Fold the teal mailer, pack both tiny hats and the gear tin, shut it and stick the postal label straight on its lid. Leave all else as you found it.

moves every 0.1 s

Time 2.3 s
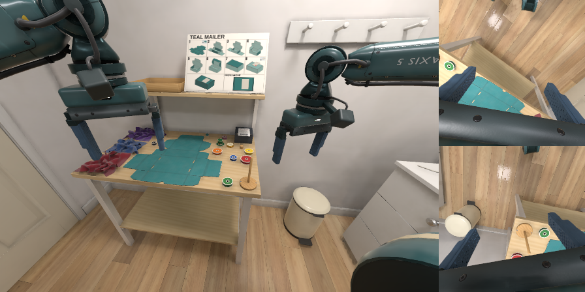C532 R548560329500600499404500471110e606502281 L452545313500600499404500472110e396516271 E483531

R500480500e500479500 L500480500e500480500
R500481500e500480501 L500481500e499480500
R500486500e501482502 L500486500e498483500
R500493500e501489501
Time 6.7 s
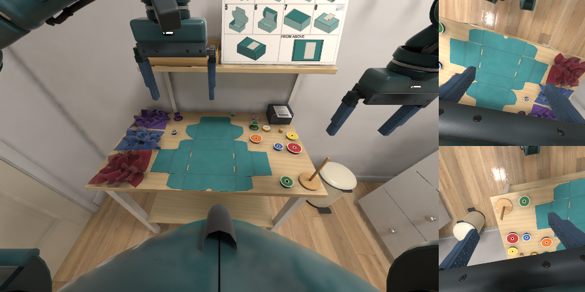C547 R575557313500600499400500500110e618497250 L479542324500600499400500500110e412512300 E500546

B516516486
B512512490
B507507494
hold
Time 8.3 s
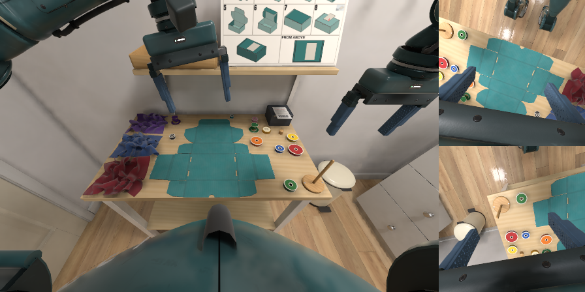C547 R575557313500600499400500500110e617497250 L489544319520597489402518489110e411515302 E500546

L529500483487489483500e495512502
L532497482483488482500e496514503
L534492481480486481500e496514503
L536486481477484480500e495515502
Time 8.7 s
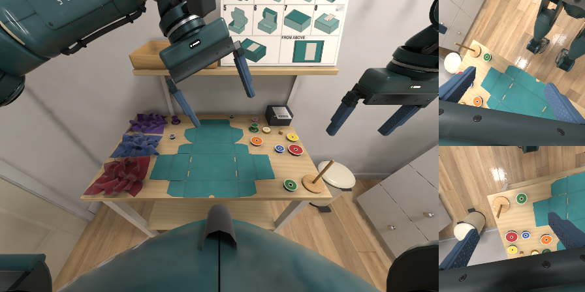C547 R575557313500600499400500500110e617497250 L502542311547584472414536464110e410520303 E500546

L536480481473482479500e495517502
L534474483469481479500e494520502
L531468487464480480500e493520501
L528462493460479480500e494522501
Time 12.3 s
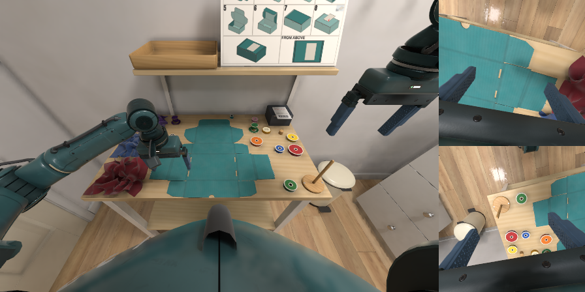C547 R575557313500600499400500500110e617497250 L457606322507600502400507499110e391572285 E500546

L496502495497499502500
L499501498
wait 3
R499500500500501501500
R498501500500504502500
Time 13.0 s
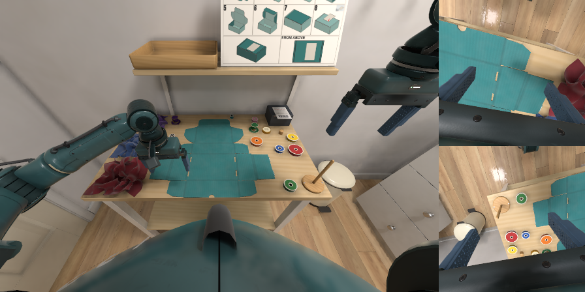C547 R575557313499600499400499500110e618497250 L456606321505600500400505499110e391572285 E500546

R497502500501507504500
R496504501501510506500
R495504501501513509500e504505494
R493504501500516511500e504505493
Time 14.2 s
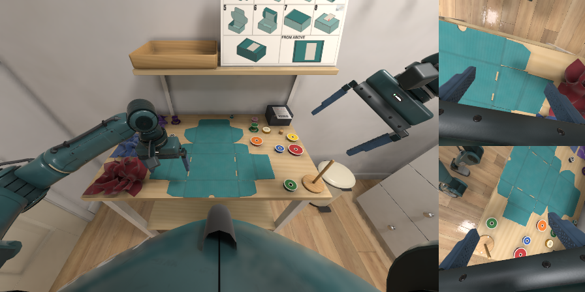C547 R563559317448584515452457577110e625508241 L457606321505600500400505499110e391572285 E500546

R486494514486535529500e509520492
R487493516483536532500
R489491518480536534500
R491491519478536536500
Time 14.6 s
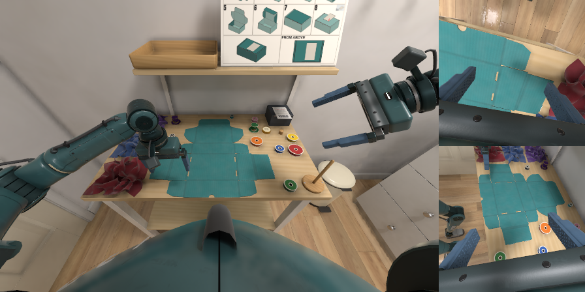C547 R558556324427561531515471594110e629517238 L456606321505600500400505499110e391572285 E500546

R494491521474535538500e508527494
R496492522472533540500e507530498
R499493524469532542500e506530499
R501496524467531544500e504529501
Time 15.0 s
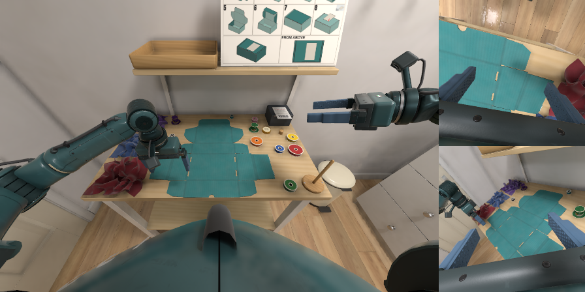C547 R557553333420533551560530574110e632528237 L456606321505600500400505499110e391572285 E500546

R502501524465529546500e503529503
R503506524463526547500e502528506
R503512523462524547500
R502517522461523547500
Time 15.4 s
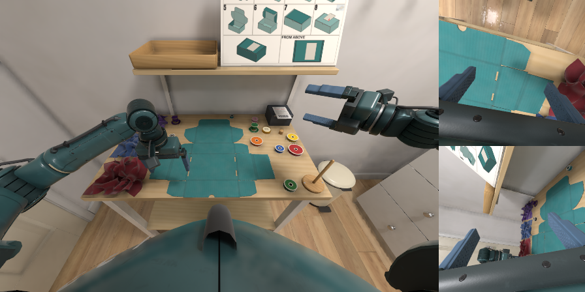C547 R559555343429513570536591519110e633540239 L456606321505600500400505499110e391572285 E500546

R499523519460521548500
R496527517460520547500
R493534513459519546500
R490537511459520545500
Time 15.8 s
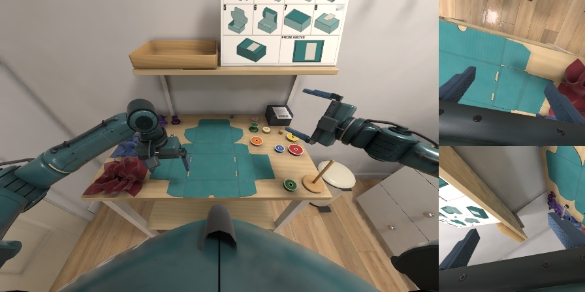C547 R558566350444514582467587463110e631550245 L456606321505600500400505499110e391572285 E500546

R487540510459522542500e492527521
R486536509462523536500e490523525
R484533504464521529500e488519527
R480533497465519523500e487517528
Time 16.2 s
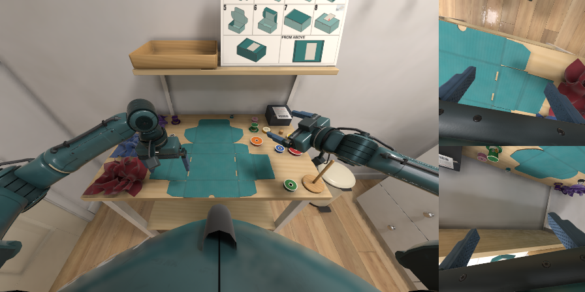C547 R552582353459534585419528449110e628560254 L457606321505600500400505499110e391572285 E500546

R476534488465516519500e486516527
R474533481465514515500e485513527
R473531474466512511500e485510527
R473528469468511506500e485508527
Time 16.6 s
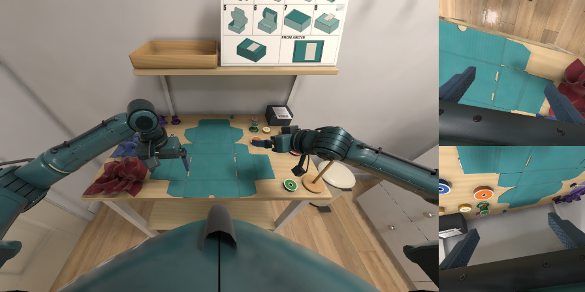C547 R541596346464564568407485466110e621566265 L456606321505600500400505499110e391572285 E500546

R476524465470509503500e483506526
R479519462472507500500e484504524
R483516461474506497500e484502523
R486512461476505495500e484501522
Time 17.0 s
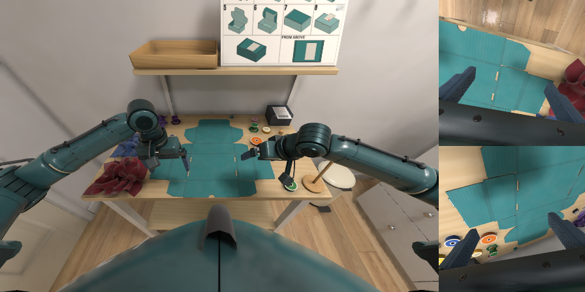C547 R532604330470586541405474485110e615568275 L456606321505600500400505499110e391572285 E500546

R490508463479503494500e485500520
R494505466482502492500e485499519
R498503469484502491500e487497517 L500499500
R500501473487501492500
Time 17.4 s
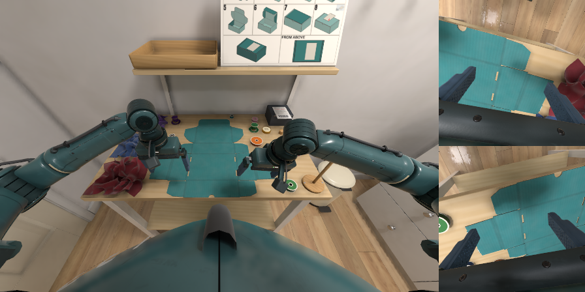C547 R529607315481597517402481496110e609567283 L456606321505600500400505499110e391572285 E500546

R501500476489501492500
R501499480491500493500
R502498484493500493500
R503498488495500495500
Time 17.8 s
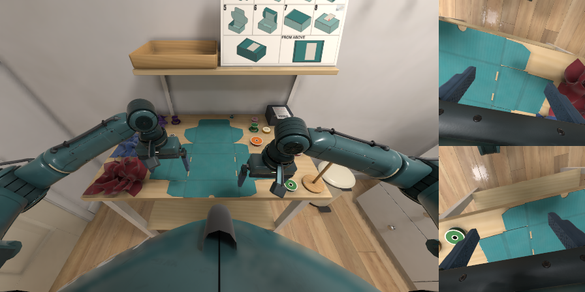C547 R530606307491600504400491498110e605567287 L456606321505600500400505499110e391572285 E500546

R502499491496500496500
R501500495
R500500498499500499500
hold
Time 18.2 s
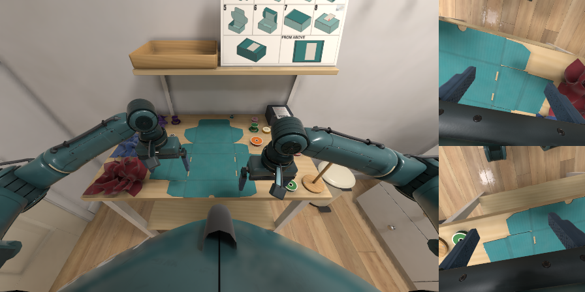C547 R530606304495600500400495499110e604567288 L456606321505600500400505499110e391572285 E500546

hold
R494508514500500500486 L500512500500500500486e496497498
R488516528 L500523500e495498496
R484520535 L499524501e497501496
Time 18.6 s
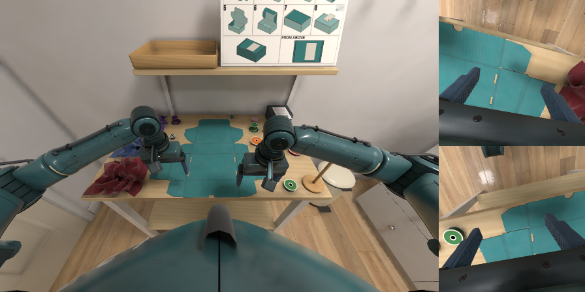C547 R527610311495600500400495499096e601568290 L457612321505600500400505499096e390571284 E500546

R485519534 L499517500
R489514525 L500510500
R493508516 L500506500
R496504509 L500503500
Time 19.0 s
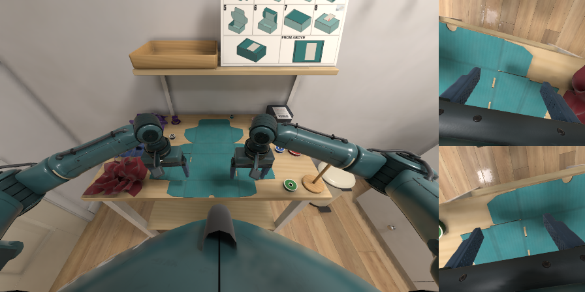C547 R523615321495600500400495499096e595570294 L456616321505600500400505499096e390572283 E500546

R497503506
hold
hold
hold
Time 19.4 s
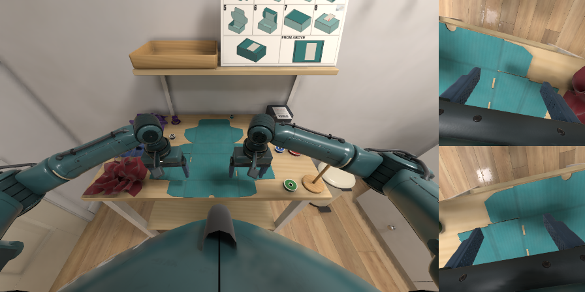C547 R522616322495600500400495499096e594571294 L456616321505600500400505499096e390573283 E500546

R502516500 L501516500
R503531500 L503532501
R503540500500501500500 L503540501500501500500
R502536501e500510494 L503536501
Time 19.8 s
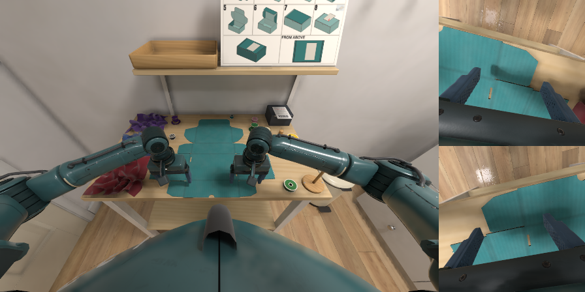C547 R523628322495600500400495500096e594575292 L457628321505600500400505500096e391576282 E500546

R502526500 L502526500
R502514500 L502515501
R500506500500500500500 L501507500
R499504500 L501505500
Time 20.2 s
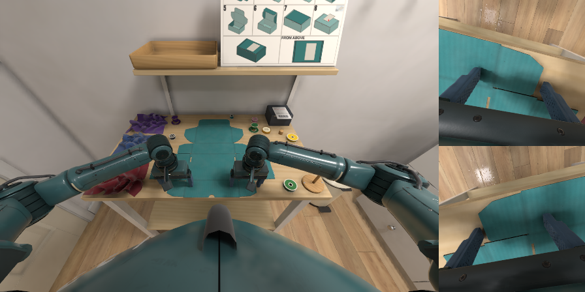C546 R524633322495600500400495500096e594577291 L458633322505600500400505500096e392579281 E500546

R495504500 L505505500500500500500
R490504500 L510504500
R490503500500500501500 L510503500500500499500
R492501500500500500500 L507502500500500500500
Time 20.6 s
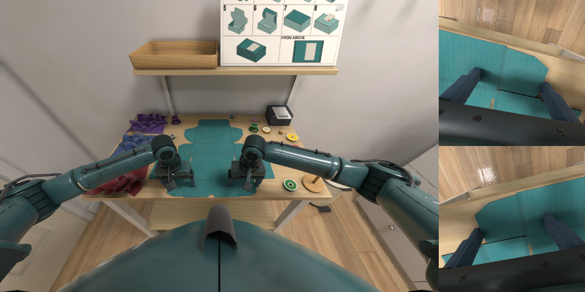C547 R522634322497600500400497500097e592577292 L460634322503600500400503499096e394580283 E500546

R496498500500500497500 L504499500500500503500
R496495500500500494500 L504496500500500506500
R495493500500500492500 L504493499500500508500
R494491500500500492500 L505491499500500509500
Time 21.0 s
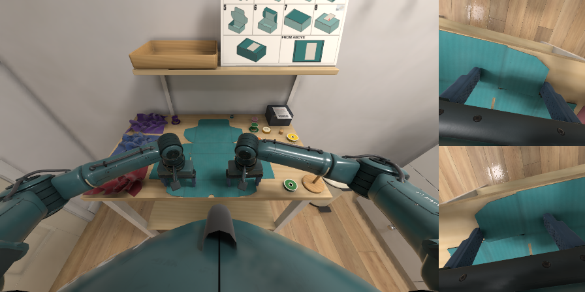C547 R522632322508600500400508500097e588576295 L460632321492600500400492499097e397580285 E500546

R493490500501500493500 L506490500500500507500
R494491499 L506491500500501504500
R501495499500500505500 L499495500500501495500
R508500499499499513500 L491500500500500487500
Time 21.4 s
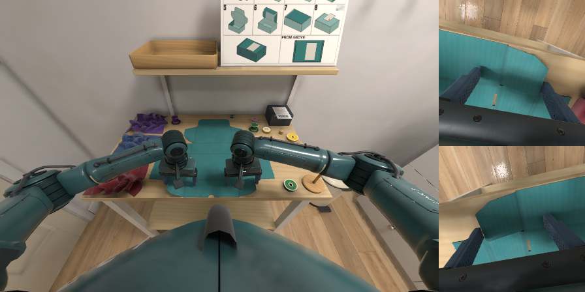C547 R522629322508600500400508500096e585575297 L460629321492600500400492500096e400579288 E500546

R510507500500499514500 L490507500500500486500
R505512500500500511500 L495512500500500489500
R501513500500500506500 L499513500500500494500
R500510500 L499511500
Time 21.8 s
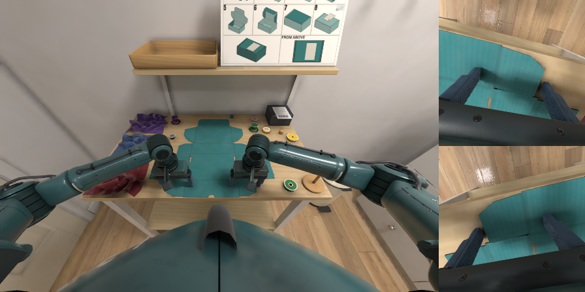C547 R524633322495600500400495500096e594577291 L458633321505600500400505500096e392580281 E500546

R500506500
L500505500
hold
hold
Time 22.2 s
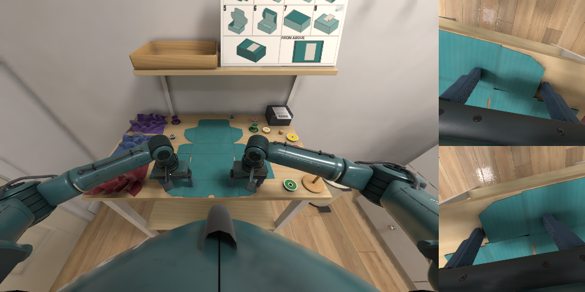C546 R524634322496600500400496499096e594577291 L458634322504600500400504500096e393580281 E500546

R495501500499500503500 L504501501500500496500
R491497501499500506500 L507497501500500494500
R490492501500500511500 L508492501500500489500
R496488500500500514500 L504488501500500486500
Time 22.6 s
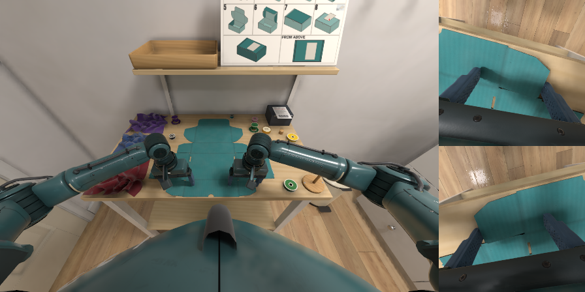C547 R522631322487599500401487500097e595577290 L459631322513599500401513499097e392580280 E500546

R497485499500500516500 L503485500500501483500e482492486
R496485499500500517500 L503486500501501484500
R495485499500499518500 L503490500501500489500
R494485499500499518487 L503496499500500495500
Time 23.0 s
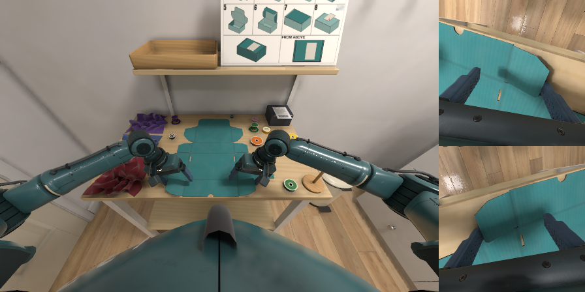C547 R521625322464593500407464500097e603577284 L459627322530595501405530500097e385577275 E500546

R493487499500499517500
R490489499499500516478
R487492499499500510500e503500497
R486494500500500504484
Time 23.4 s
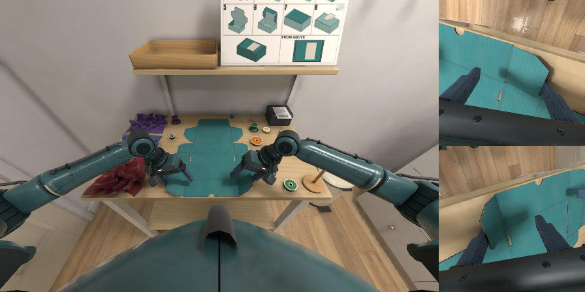C547 R518621322449586500414449500067e607577279 L460627322530595500405530500096e385577274 E500546

R483495500
R481497499500499499488
R477501499500499501500
R475506500500500504500
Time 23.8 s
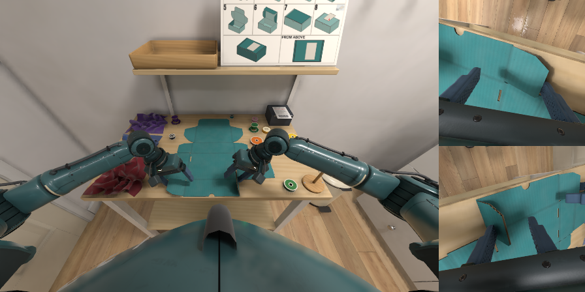C547 R509620322449586500414449499051e602578283 L460627322531595500405531500096e385577274 E500546

R476514500500500506500
R480518500500500506500
R488517500500500504500
R495512499500500502503 L501499500500500499500
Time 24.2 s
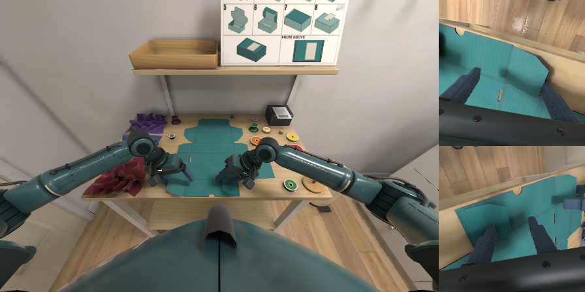C547 R503627322443582500418443500051e597583283 L460627322531595500405531500096e385577274 E500546

R498507499 L502494500500500493500
L504489500500500487488
R500505499499500500496 L505488500500500484500
L508489500500500485476
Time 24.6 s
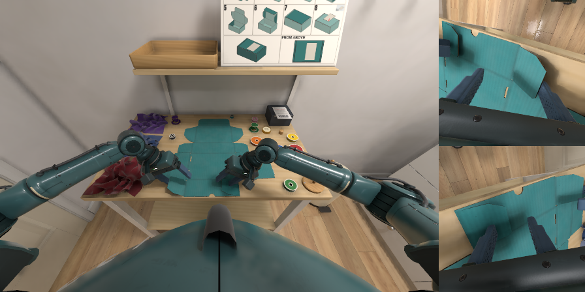C547 R503627322443582500418443500049e597584283 L461622322546589500411546499081e382576271 E500546

L511492500500500490500
L515495500500501496483
L517496500
L519497500500500501488
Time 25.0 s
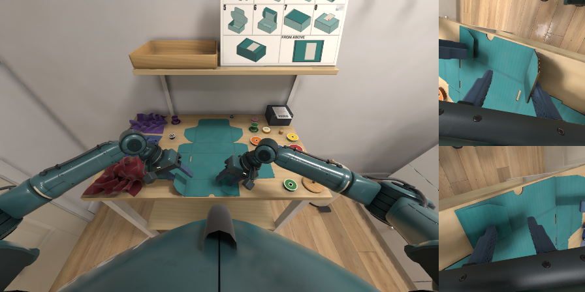C547 R503627322443582500418443500049e597584283 L467620322551586500414551500056e383577271 E500546

L522501500500500499500
L525507500500500497500
L524514501500500494500
L520519501500500493500
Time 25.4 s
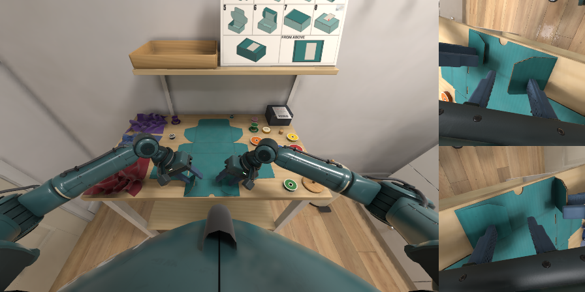C547 R503627322443582500418443500049e597584283 L477624322555583500417555500051e388582274 E500546

L512518500
L505513500
L501507500
R500501499 L499502500
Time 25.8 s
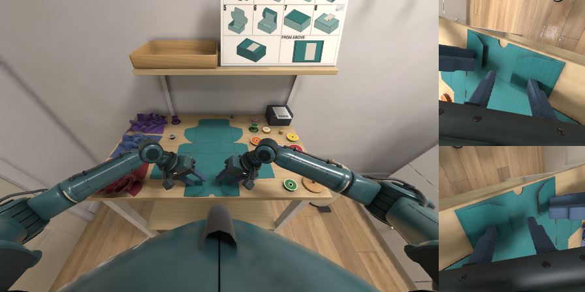C546 R503627323443582500418443499049e597584283 L479627322557582500418557500050e390585274 E500546

R504490500 L495490500
R510477500 L489477500
R516468500 L484468501
R519469500500500499500 L482469500500500501500
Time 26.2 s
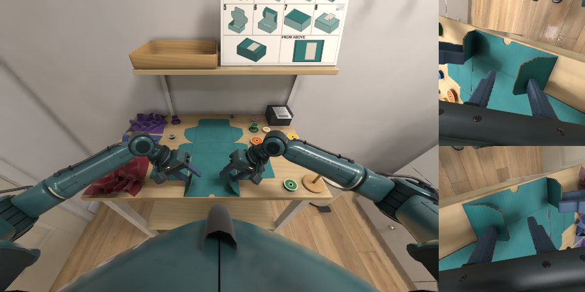C547 R507618322443582500418443500050e600580283 L474618322557582500418557500051e387581273 E500546

R524474500500500497500 L476473500500500503500
R528481504500500494540 L472480503500500505540
R525493518501501491540 L475493518501499509540
R519505536502501488540 L481505535502499512540
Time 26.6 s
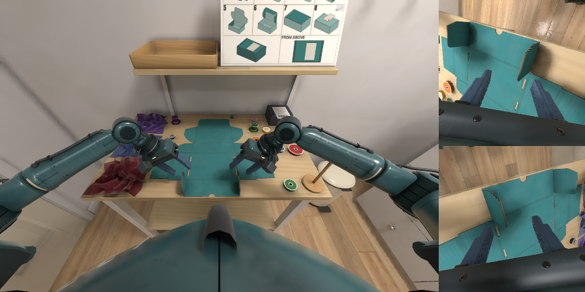C546 R517612327451587501413451500067e605574283 L464612327549587502413549500068e383575273 E500546

R514512545503501486533 L486511544502499514532
R511512547503501485500e476489526 L488512546502499514500e523494530
R509511546503501485500 L491511546503499514500
R507511547503501485500 L493512546503499515500
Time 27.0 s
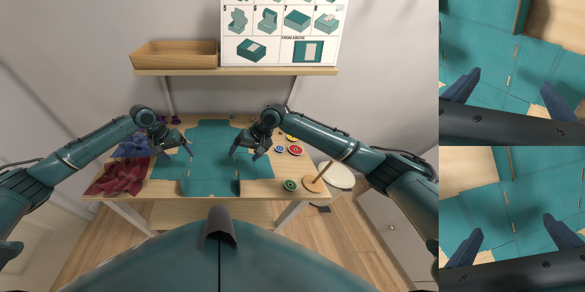C547 R522617346470595505405470499096e596571293 L459617345531595505405531500096e392573285 E500546

R506512547504501486500 L494512547503499515500
R505511547504501486500 L495511547503499514500
R505510547504501485500 L495511546504499514500
R504509544503501486500 L495510543504499514500
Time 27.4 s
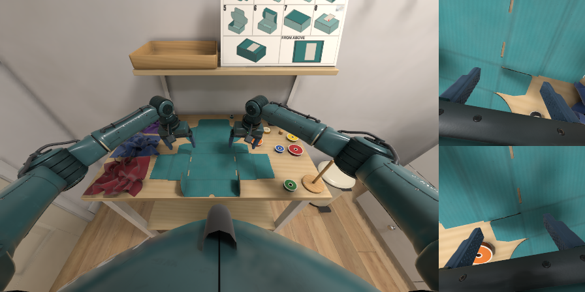C547 R524622365490599509401490499096e580567303 L457622364511599509401511500096e406571297 E500546

R503506528503501491500 L496506528502500509500
R501502511 L499502511501500504500
hold
hold
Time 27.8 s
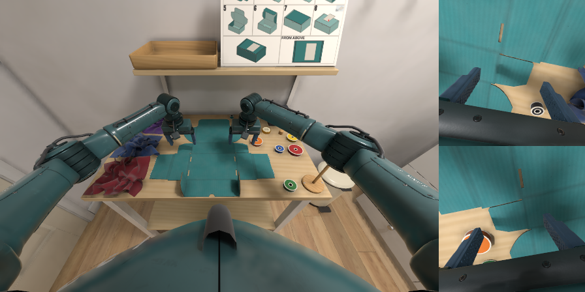C547 R524623370495599511400495500096e573565306 L457623369505599510400505500096e413569301 E500546

R500501500
hold
L500501500
R500501500
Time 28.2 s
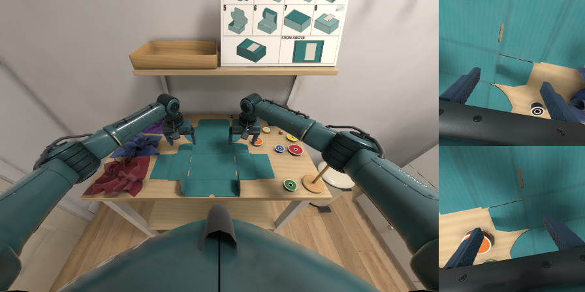C547 R525623370495599511400495500096e573565306 L457623369505599510400505500096e413569301 E500546

hold
hold
hold
R499517500494500500500 L501517501494501500500
R498532500489500500500 L503532502490501500500
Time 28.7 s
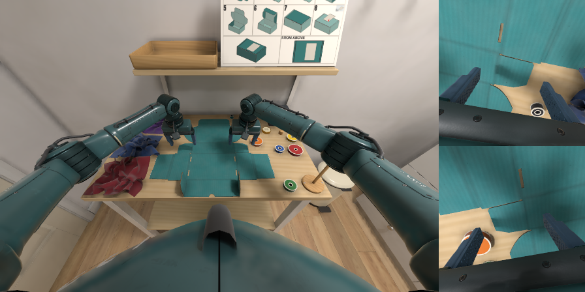C546 R525625370495600508400495500096e571566306 L457625370505600508400505500096e415569302 E500546

R497530501491500500500 L503530501491501500500
R498515501 L501516501
R499505500 L500506500
R499504500 L502504500
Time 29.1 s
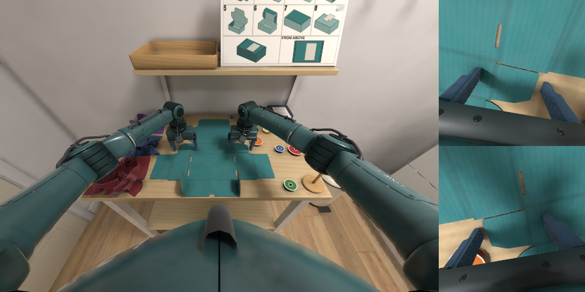C547 R524634370495600500400495500096e563568307 L458634370505600500400505501096e422571303 E500546

R495503501 L506502501
R491501500 L510502501
R491500500500500499500 L510501501
R496499500500500498500 L506500500500500501500
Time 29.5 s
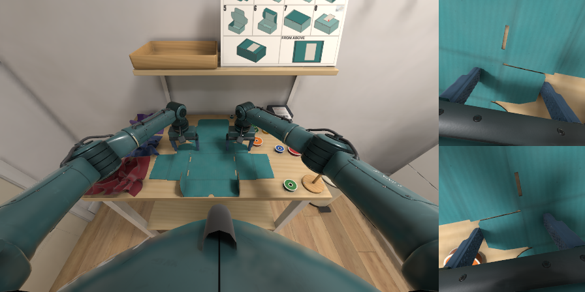C547 R522634370496600500400496501096e561568307 L459634370503600500400503500097e424571304 E500546

R498496501500500496500 L504497500500500504500
R497493500500499493500 L504493500500500507500
R496491500500499491500 L504491500501500508500
R495490500500500491500 L506490500501501508500
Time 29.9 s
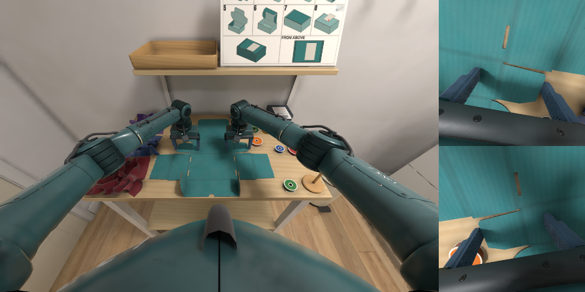C547 R521632370506600500400506500096e557566308 L460632370494600500400494500097e427569305 E500546

R494490500501500493500 L507490500500501507500
R495491500500500496500 L506491500500500504500
R503495500500500504500 L498495500500500495500
R510500500500500512500e532503498 L490500500500500487500e474502494
